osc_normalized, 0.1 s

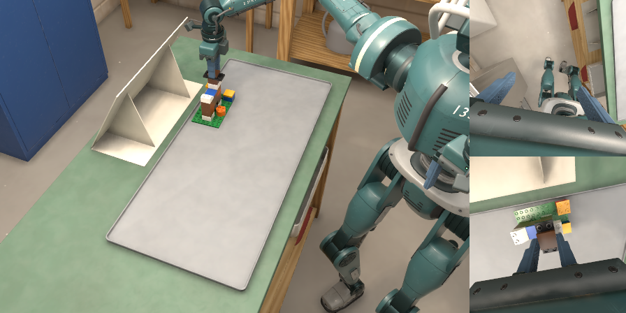R 280 -651 158, 0 0 -100, -81 -59 0, 31. L 296 192 404, 0 0 -100, 0 -100 0, 110. Base. Camera 907 391 1089, -38 -56 -74, -83 56 0

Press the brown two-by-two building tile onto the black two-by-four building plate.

[-0.002, 0.000, -0.019, 0.000, 0.000, 0.000, 0.99, 0.000, 0.000, 0.000, 0.000, 0.000, 0.000, -1.00, 0.000, 0.000, 0.000]
